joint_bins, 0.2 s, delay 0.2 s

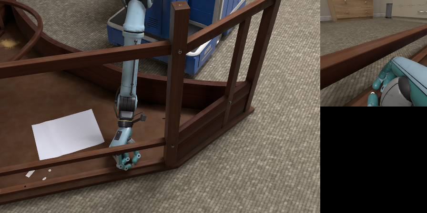R joints -19 101 34 17 -14 -22 56, 975 314 40, 10 54 -83, 98 -18 0, 4, tips 20 41 128, 21 72 130, 8 53 85, -12 49 74, -26 48 68. Camera 1666 823 1287, -60 -34 -72, -51 86 2

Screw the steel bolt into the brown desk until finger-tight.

129 129 126 129 123 128 132 6 128 128 128 128 128 128 128 127 129 128 128 129 128 127 128
